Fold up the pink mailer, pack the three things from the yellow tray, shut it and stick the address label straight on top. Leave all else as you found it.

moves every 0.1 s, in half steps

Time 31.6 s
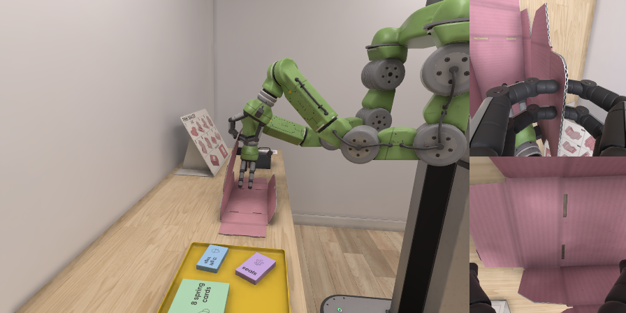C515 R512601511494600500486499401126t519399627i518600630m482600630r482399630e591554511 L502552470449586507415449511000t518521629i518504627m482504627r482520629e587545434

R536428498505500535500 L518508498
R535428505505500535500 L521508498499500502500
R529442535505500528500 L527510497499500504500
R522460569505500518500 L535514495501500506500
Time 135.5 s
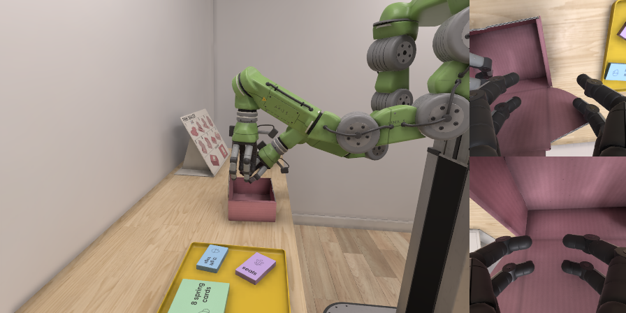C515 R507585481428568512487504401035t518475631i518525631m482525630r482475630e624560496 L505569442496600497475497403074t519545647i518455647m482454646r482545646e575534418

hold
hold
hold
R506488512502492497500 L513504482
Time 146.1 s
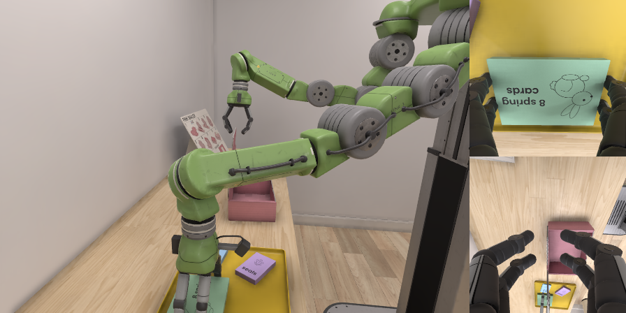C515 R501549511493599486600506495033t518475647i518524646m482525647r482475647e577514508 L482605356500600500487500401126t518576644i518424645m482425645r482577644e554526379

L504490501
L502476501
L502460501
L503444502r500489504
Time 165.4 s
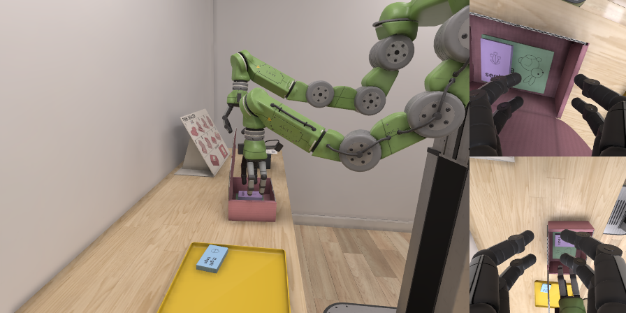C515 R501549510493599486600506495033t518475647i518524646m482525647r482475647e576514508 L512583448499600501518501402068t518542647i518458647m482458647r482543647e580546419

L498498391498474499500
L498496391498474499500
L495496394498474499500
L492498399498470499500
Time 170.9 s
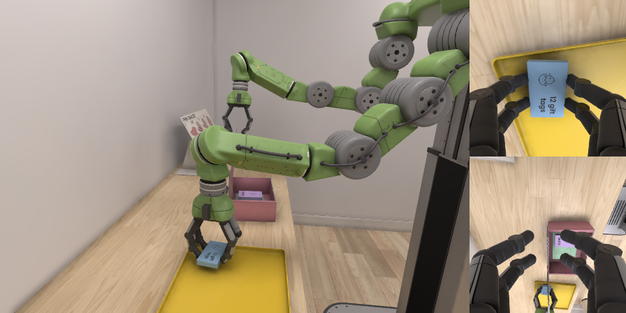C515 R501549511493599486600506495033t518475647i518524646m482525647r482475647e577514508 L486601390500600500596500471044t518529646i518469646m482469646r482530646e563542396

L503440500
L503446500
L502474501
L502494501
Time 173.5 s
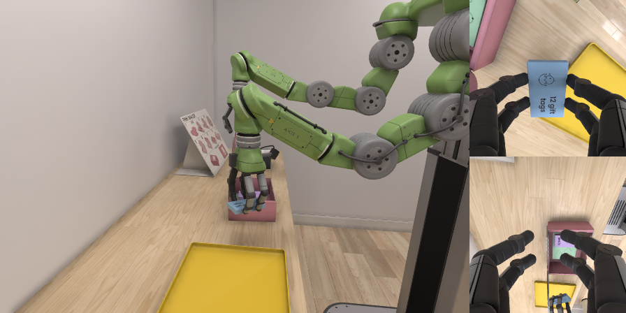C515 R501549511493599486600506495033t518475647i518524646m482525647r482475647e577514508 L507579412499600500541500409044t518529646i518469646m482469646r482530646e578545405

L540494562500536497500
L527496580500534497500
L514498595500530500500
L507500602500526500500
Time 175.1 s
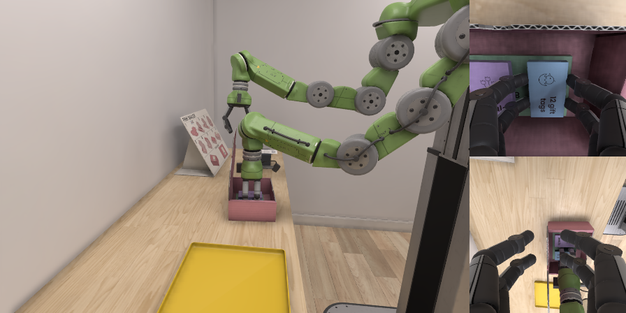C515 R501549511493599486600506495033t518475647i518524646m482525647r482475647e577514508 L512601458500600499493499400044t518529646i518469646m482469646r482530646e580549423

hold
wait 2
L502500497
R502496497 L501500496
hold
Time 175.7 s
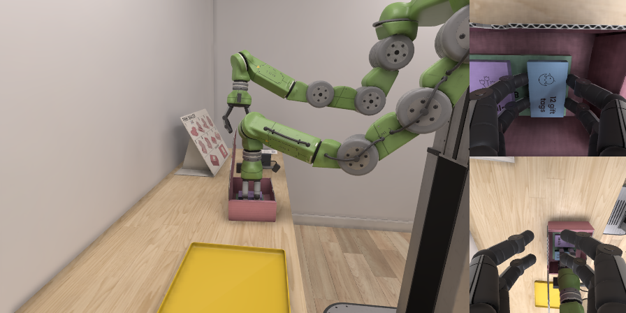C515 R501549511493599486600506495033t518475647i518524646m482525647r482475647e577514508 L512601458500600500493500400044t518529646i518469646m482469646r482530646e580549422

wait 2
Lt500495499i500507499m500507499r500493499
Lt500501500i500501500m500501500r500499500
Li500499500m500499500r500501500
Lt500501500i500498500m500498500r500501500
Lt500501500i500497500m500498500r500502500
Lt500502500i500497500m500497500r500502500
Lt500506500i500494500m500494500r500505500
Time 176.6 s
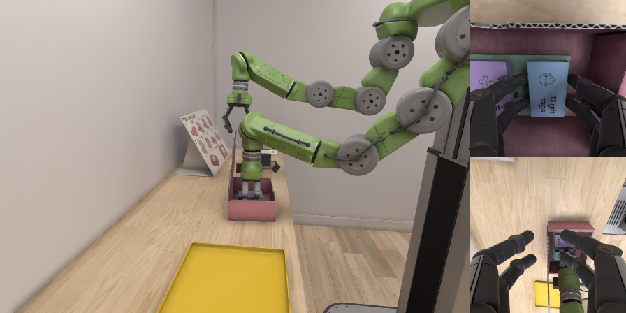C515 R501549510493599486600506495033t518475647i518524646m482525647r482475647e576514508 L512601458500600500493500400050t518533647i518466646m482467646r482533647e580549422

Lt500505500i500493500m500493500
Li500493500m500493500
hold
L503490500i500496500m500496500r500502500
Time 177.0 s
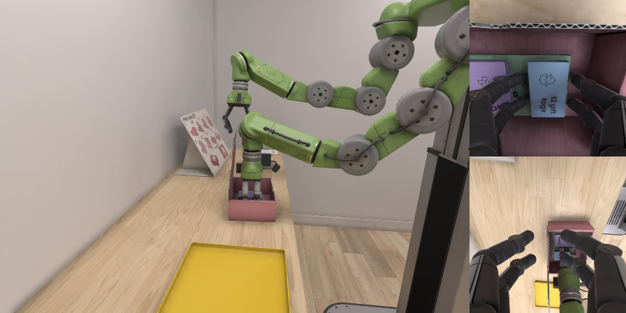C515 R501549511493599486600506495033t518475647i518524646m482525647r482475647e576514508 L512601458500600500493500400060t518537647i518460646m482461646r482536647e580549422

L503476500r500503500
L501458498i500502500m500501500r500502500
L501444498i500504500m500503500r500501500
L501438498r500499500
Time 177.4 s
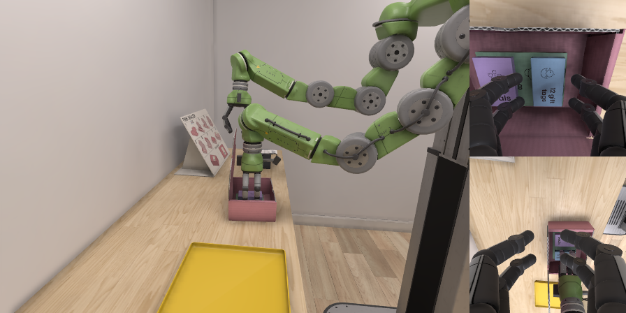C515 R501549511493599486600506495033t518475647i518524646m482525647r482475647e576514508 L512594458500600500493500400062t518537647i518459646m482459646r482538647e579548423

L502438501
L502454501
L503478500
hold
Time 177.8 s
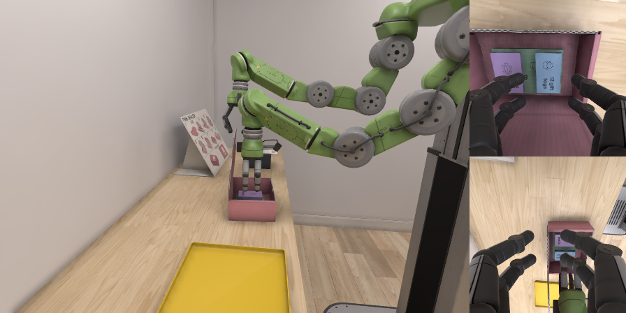C515 R501549511493599486600506495033t518475647i518524646m482525647r482475647e576514508 L512583458500600500493500400059t518537647i518462646m482462646r482538647e577544424

hold
R506500495 L501492491502508501500t500497500i500503500m500503500r500497500
R510502492 L500482486502516501500t500492500i500508500m500508500r500491500
R514500490e511498495 L501476481500522503500t500488500i500512500m500512500r500488500e497496498
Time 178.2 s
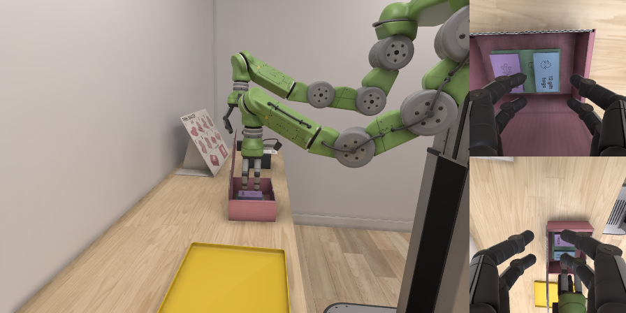C515 R501550510493599486600506495033t518475647i518524646m482525647r482475647e577515507 L512582457499600500487500401053t518534647i518465646m482464646r482535647e577544423

R514500490 L502474480500528503500t500499500i500502500m500502500r500498500
R515502489 L502468477500532503500t500493498i500511498m500511498r500489497
R515502489 L501466474500534503500t500497500i500502500m500502500r500497500
R517502490 L499466473502534504500i500504500m500504500r500497500
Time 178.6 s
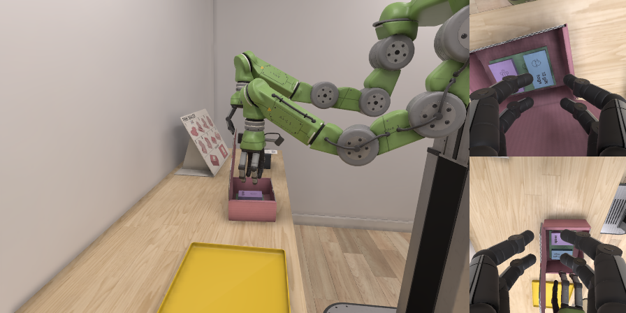C515 R504550508493599486600506495033t518475647i518524646m482525647r482475647e580515506 L512575452497600501465500406035t518526646i518474646m482474646r482524646e578542421

R517502490500502500500 L499464473502534504500t500496499i500507499m500507499r500493499
R518502488 L502464472500536503500t500488496i500519494m500519494r500481494
R519502487 L502464472500536503500t500499500i500501500m500501500r500498500
R520504485 L501464474500534503500t500504502i500494502m500494502r500507502
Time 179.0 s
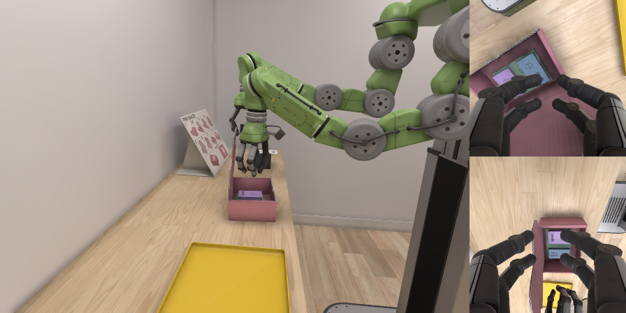C515 R508551506493599486600506494033t518475647i518524646m482525647r482475647e584517505 L511568446495600504441500419016t518518644i518486643m482485643r482513643e580537417

R519502484 L501464474500534503500
R517504483500502500500 L501466474502536504500
R513504482 L501466474502536504500
R501502488500502500500 L499464473500534503500
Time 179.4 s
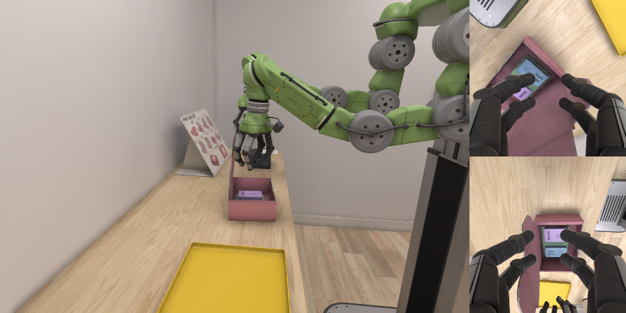C515 R511552502493599486600506493033t518475647i518524646m482525647r482475647e587519503 L511560441494600507421499438033t518525647i518476646m482475646r482525646e581532414

R487498494 L498464474500536503500
R482498497 L496470478500536503500
R483498500 L490476483500534503500
R484496501 L479482488502534504500
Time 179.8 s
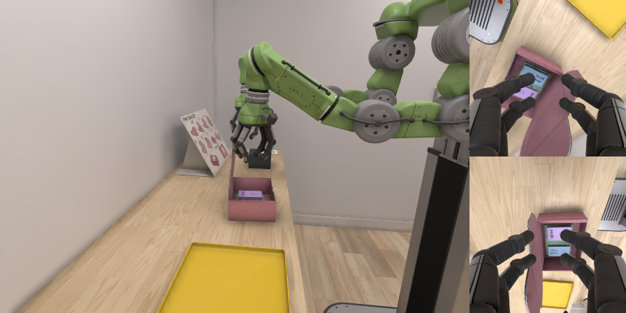C515 R507552501493599486600506493033t518475647i518524646m482525647r482475647e583518503 L510554436494599509408498461033t518525647i518475646m482475646r482525646e581525412

R486496502 L472488495502536504500
R486496502 L468494497502534504500
R489498502 L467494499502532504500
R489496502 L470494498502530504500
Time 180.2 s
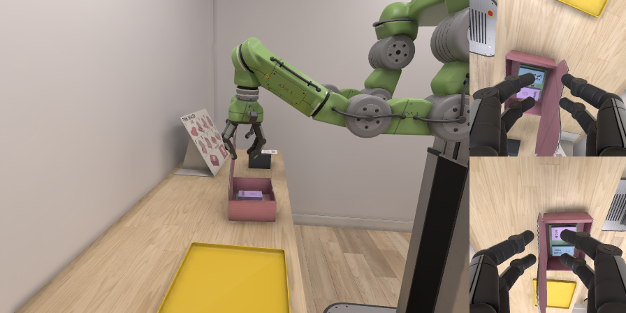C515 R504552502493599486600506492033t518475647i518524646m482525647r482475647e580517504 L503552435494599512401496484033t518525647i518475646m482475646r482525646e575522411

R490496500502502501500 L475494497502528504500
R492496501 L481494499500522503500
R494498501 L486496500500516503500
R497498500499500502500 L493496500500510503500
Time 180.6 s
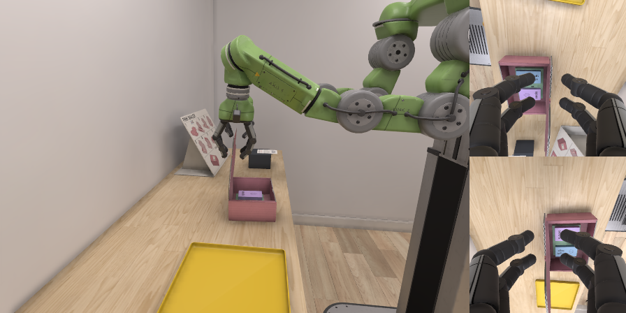C515 R501551502492599487599507492033t518475647i518524646m482525647r482475647e578516504 L497551435495599514400494504033t518525647i518475646m482475646r482525646e570520411

Re499484502 Le512456496
Re500482500
hold
hold
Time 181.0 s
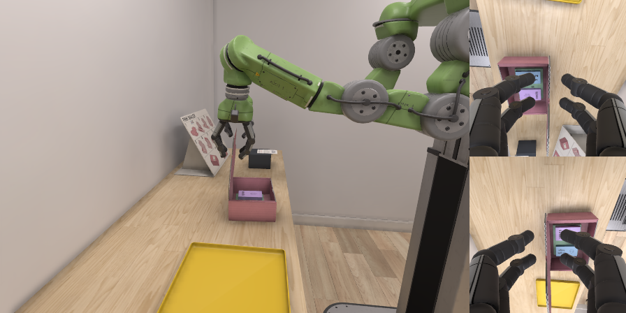C515 R501551502492599486599507492033t518475647i518524646m482525647r482475647e579515504 L497551435495599514400494506033t518525647i518475646m482475646r482525646e572514411

hold
hold
R502498501
L503500500
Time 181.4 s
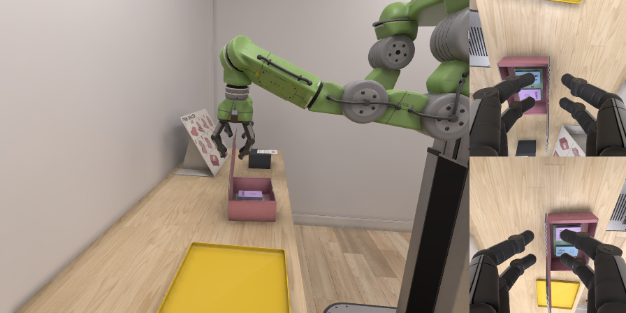C515 R501551502492599486599507492033t518475647i518524646m482525647r482475647e579515504 L497551435495599514400494506033t518525647i518475646m482475646r482525646e572514411

hold
hold
hold
R498520496500498500500t500503500i500498500m500497500r500503500 L498518503t500497500i500502500m500502500r500497500
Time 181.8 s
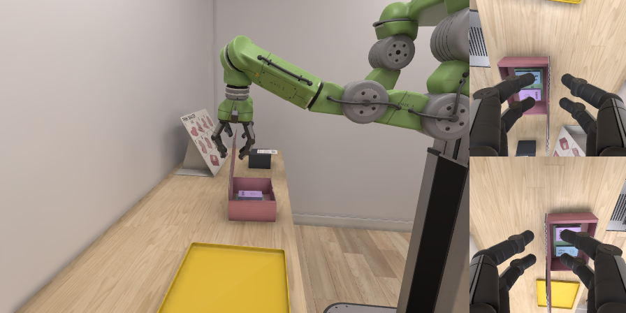C515 R501552502492599486599507492033t518475647i518524646m482525647r482475647e579515504 L496552435494599514400494506033t518525647i518475646m482475646r482525646e572514411

R495540494500496500500t500505500i500496500m500495500r500505500 L495538507500498500500t500495500i500504500m500504500r500495500
R495548494t500505500i500496500m500495500r500505500 L497548508t500495500i500504500m500504500
R497548493t500505500i500496500m500495500r500505500 L498548506t500495500i500504500m500504500r500495500
R499542494500500500500t500505500i500496500m500495500r500505500 L501542506t500495500i500504500m500504500r500495500
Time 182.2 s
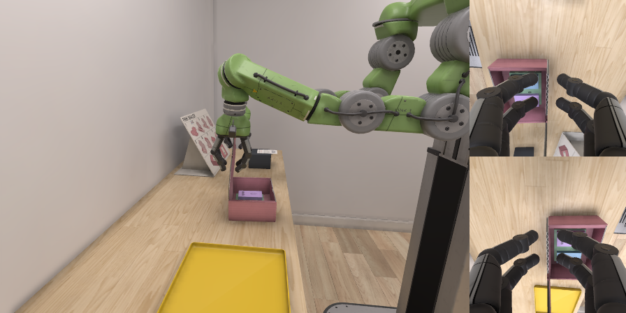C515 R499561501493599486600507494024t518481647i518521646m482520647r482480647e578521503 L495561436495599514400494505024t518519647i518479646m482479646r482520646e572520412

R501530496t500505500i500496500m500495500r500505500 L502530504t500495500i500504500m500504500r500495500
R502514497t500505500i500496500m500495500r500505500 L502516501t500495500i500504500m500504500r500495500
Rt500505500i500496500m500495500r500505500 Lt500495500i500504500m500504500r500495500
Rt500505500i500496500m500495500r500505500 Lt500495500i500504500m500504500r500495500
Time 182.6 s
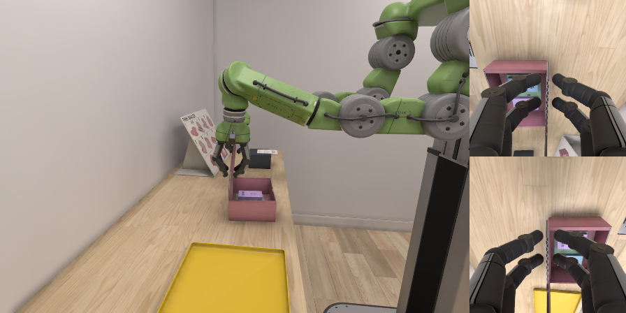C515 R499566500493599486600507494011t518488647i518515646m482513647r482487647e578523503 L495566437495599514400494505011t518512647i518484646m482484646r482513647e572522412

Rt500505500i500496500m500495500r500505500 Lt500495500i500504500m500504500r500495500
Rt500505500i500496500m500495500r500505500 Lt500495500i500504500m500504500r500495500
Rt500505500i500495500m500494500r500505500 Lt500495500i500504500m500504500r500495500
Rt500505500i500495500m500494500r500505500 Lt500496500i500505500m500504500r500495500
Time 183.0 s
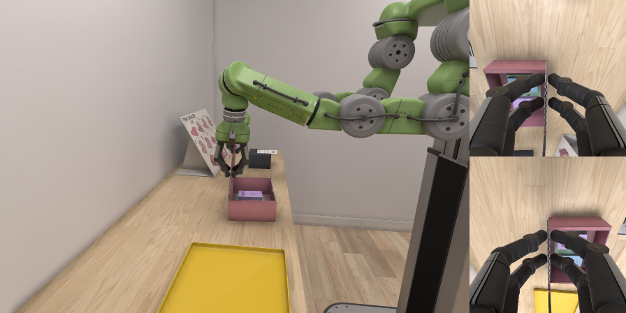C515 R499566500493599486600507494003t518493647i518511646m482509647r482491647e578524503 L495566437494599514400494505002t518507647i518488646m482488646r482509647e572522412

R503498500500502500500t500500499i500495500m500499499 Li500505500m500505500r500495500
R506500499500508500500t500502499i500499499m500496498r500503499 L504500501500492500500t500500499i500499500m500505500r500497500
R506500499500514500500t500511495i500487494m500484492r500514493 L507500500502484501500t500494497i500507497m500506497r500493497
R508500499498522499500t500520490i500478487m500473485r500525485 L509500501502478501500t500485493i500518491m500518491r500482490
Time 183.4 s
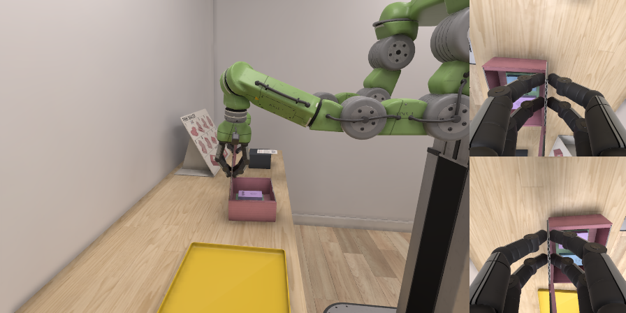C515 R500566500492599487599506486000t518494647i518509646m482508647r482494647e579524503 L496566437493599514400493497000t518506647i518490646m482490647r482505647e573523412

R509500497497528500500t500524486i500470482m500466479r500531480e509508497 L509500501503474500500t500478488i500529484m500528483r500472482
R509498497497530500500t500522487e516506499 L510498502503470500500t500478486i500530481m500530481r500471480
R511498495497534500500 L513498502503466500500t500478487i500530482r500472481
R511498495497534500500 L512498504503466500500t500479487
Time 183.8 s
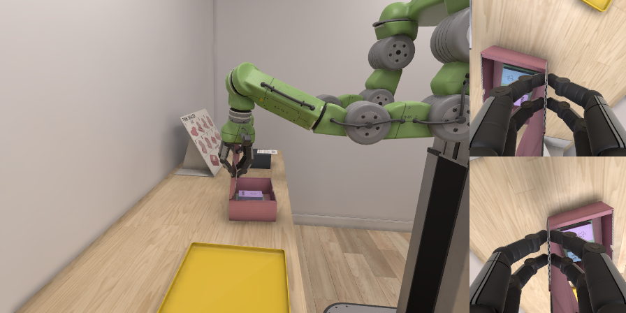C515 R501566500489599487594506466000t518495646i518508646m482507647r482495646e582526503 L497566437490599514403494477000t519504646i518492646m482491646r482504646e576526411

R511498495497534500500i500472483 L512498504503466500500r500472482e509506504
R510498492498534499500 L511498505503466500500e510502502
R510498492498536499500 L511498505503464500500
R510498492497536500500 L511500505502464501500
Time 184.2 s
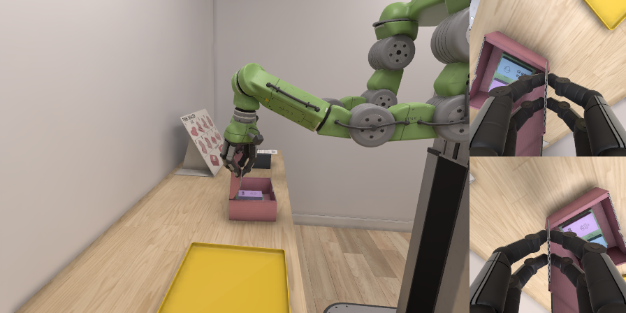C515 R503566499485598489579505440000t518495646i518508646m482507647r482495646e585529502 L499566438487598512414495449000t519504646i518492646m482491646r482504646e579528412

R510500492497534500500 L510498507502466501500
R510500492497534500500 L510498507503466500500
R510498490497534500500 L510500507504466501500
R510500490496534502500 L511500508503466502500
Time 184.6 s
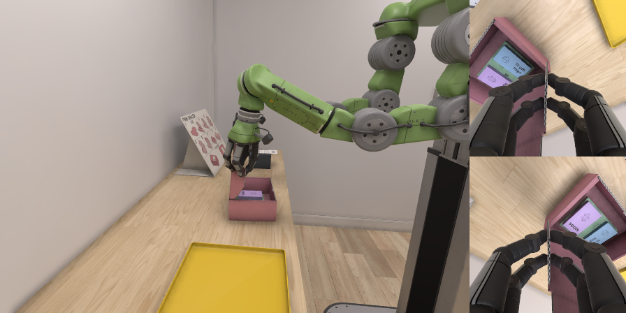C515 R505566498482598492561504421000t518495646i518508646m482507647r482494646e588533500 L501566439483598510430495429000t519504646i518492646m482491646r482504646e581531412

R510500490498534503500 L511500508502466504500
R511500488498534503500 L513500509504466505500
R512500489497534505500 L513500509504466505500
R512500489495532507500 L513500509505466506500
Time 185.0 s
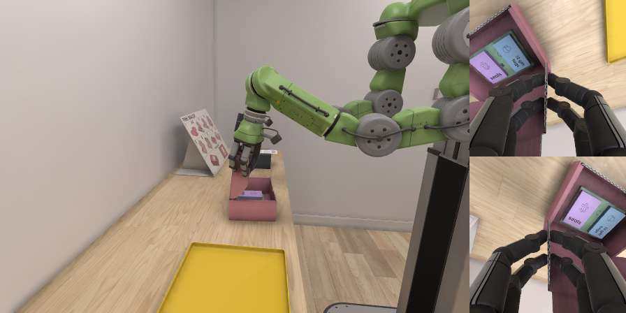C515 R506567496477597495538504408000t518495646i518508646m482507647r482494646e591536499 L503567441478597507451495413000t519504646i518492646m482491646r482504646e584534413

R514502488496532509500 L513502509506466509500
R514502488496532509500 L516502509506468509500
R515504489495532511500 L516504509505468511500
R515504489495530514500 L518504510507470515500
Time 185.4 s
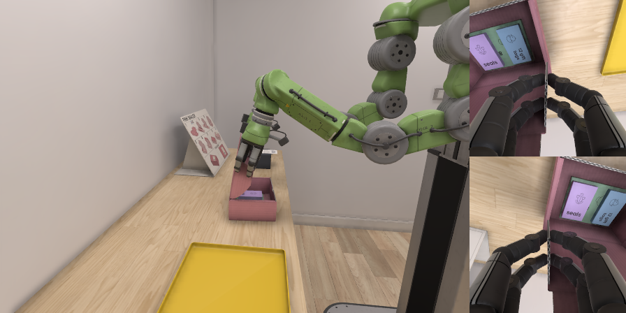C515 R509568494468595498514503401000t518495646i518508646m482507647r482494646e597542498 L506568442469595504475496403000t519504646i518492646m482491646r482504646e590539413

R518506488496530517500 L519506508509472516500
R518508488495528518500 L521508508509472518500
R520512489494524523500 L521512508508474520500
R524516490496518527500 L525516506506482526500
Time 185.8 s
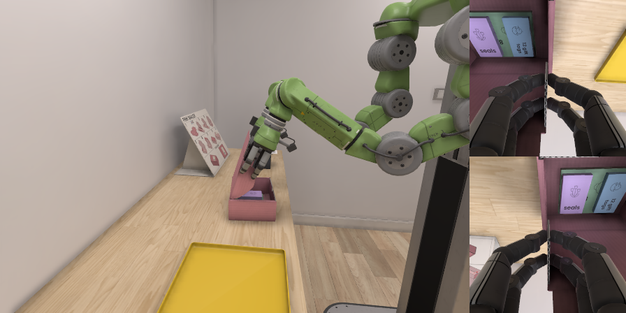C515 R512570492455589503494500400000t518495646i518508646m482507646r482494646e607549497 L509570443455589502495500400000t519504646i518492646m482491646r482504646e598545411

R527518492498510530500 L528520502505490531500
R528522495500504534500 L529524501506496533500
R527524497502500536500 L527526499502500536500
R525526496502500536500 L526528498502500536500
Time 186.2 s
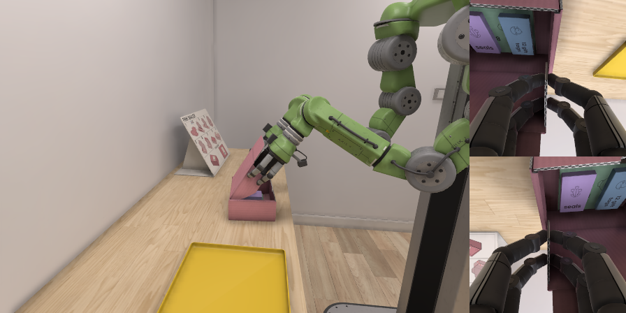C515 R517574492434575505491498400000t518495646i518508646m482507646r482494646e626557498 L515574443434576503498501400000t519504646i518491646m482491646r482504646e614553404

R522528496502500536500 L523530499502500536500
R521528498502498536500 L521532498502500536500
R521530498502498536500 L520532499502502536500
R517528497502500533500 L517530500502502533500
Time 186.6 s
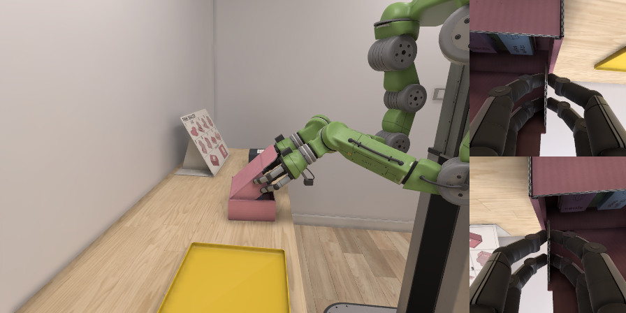C515 R521579492419559505492497400000t518495646i518508646m482507646r482494646e646559501 L518579443419559503497502400000t518504646i518491646m482491646r482504646e628557395

R514524498502500528500 L513528499502500528500
R511520498503500524500 L510524500501500523500
R508516499502500518500 L510518500501502520500
R504508498 L506512502
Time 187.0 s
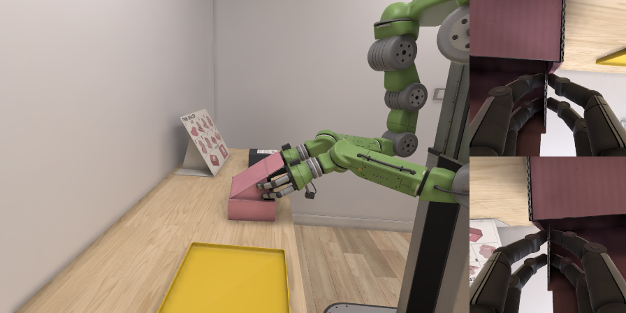C515 R523584491410543506492497400000t518495646i518508646m482507646r482494646e655559503 L520584443410543504497503400000t518504646i518491646m482491646r482504646e633558389

R502502497500498503500
R501498498m500469480
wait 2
Lt500484492i500523488m500523488r500478487
Lt500494498i500508497m500508497r500492497
Lt500501500i500499500m500499500r500501500
Lm500499500
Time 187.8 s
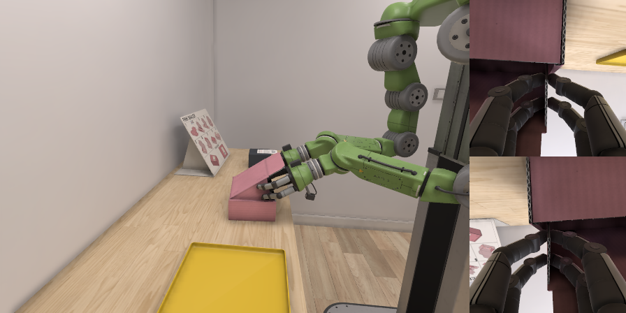C515 R523584491410542505493497400000t518495646i518508646m482506646r482494646e655559503 L520584443410542505497503400000t518506647i518490646m482490646r482506647e634558389

L500502500t500501499i500498499m500498499r500501499
Lt500501499m500498499r500501499
Lt500507499i500494500m500494500r500506499
Lt500512500i500491501m500491501r500512500
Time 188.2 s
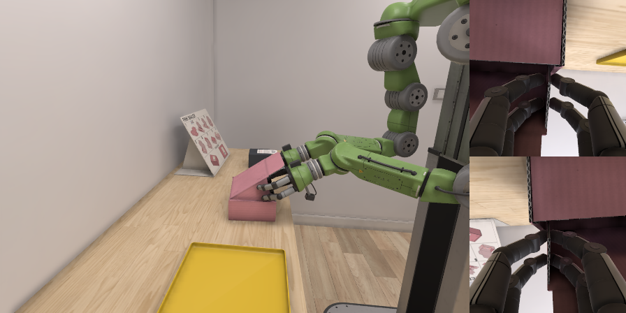C515 R523584491410542505493497400000t518495646i518508646m482507646r482494646e655559504 L520584443410542505496503400008t518511646i518487646m482486646r482510646e634558389

Lt500512500i500493501m500493501
Lt500506501i500497501m500497501r500506501
L503498500t500501500
L518490498t500498500
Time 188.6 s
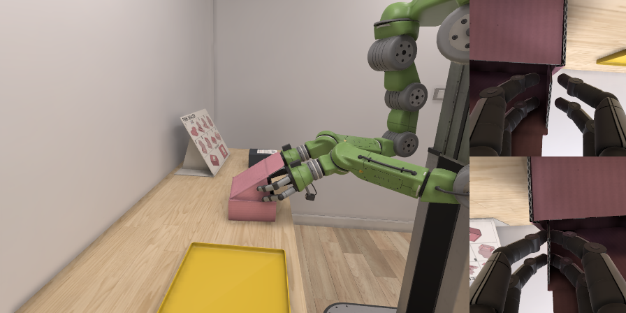C515 R523584491410543505493497400000t518495646i518508646m482507646r482494646e655559503 L521584443410542505496503400021t518520647i518482647m482482647r482518646e634558388

L535482495
L541478483500500497500
L541476465497500491500
L525478437497502481500
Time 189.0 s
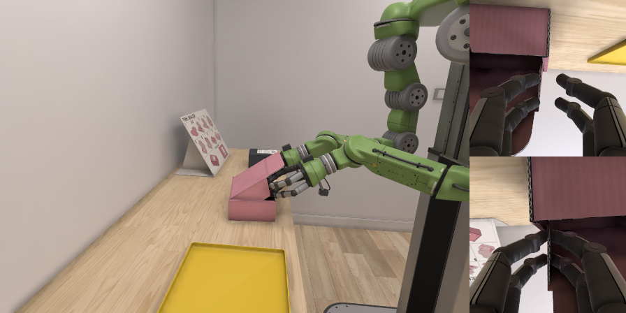C515 R523584491410543505493497400000t518495646i518508646m482507646r482494646e655559503 L529579438412547505496502400020t518518646i518482647m482482647r482518647e639555382

L501482418494502474500
L477480438495502469500
L459476474496500463500
L447476499496500461500
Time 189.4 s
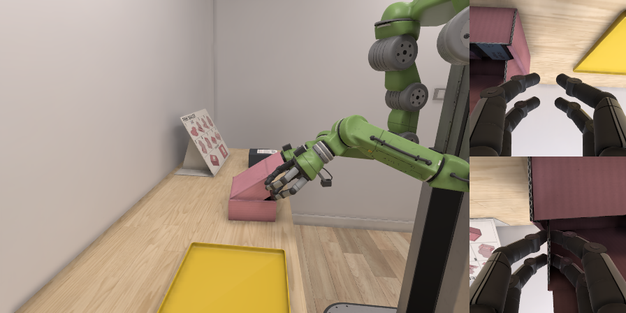C515 R523584491410542505493497400000t518495646i518508646m482507646r482494646e655559503 L525576427424565504495500400020t518518646i518482647m482482647r482518647e640553391

L442476510496502461500
L442474513496500463500
L443474516497500462500
L446478526497500462500
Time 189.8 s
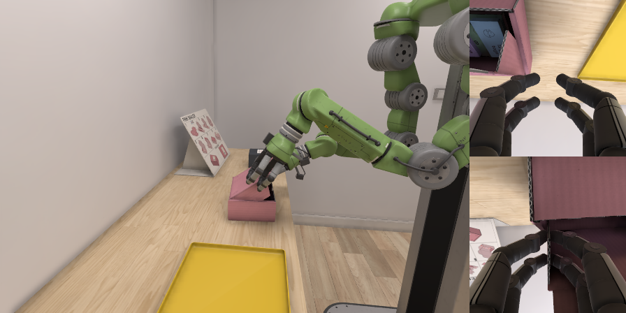C515 R523584491410543505493497400000t518495646i518508646m482507646r482494646e655559504 L511571430449586503494500400020t518518646i518482647m482482647r482518647e613551404

L448484539498500464500
L455500564498500467500
L462514586498500472500
L468518592498500474500
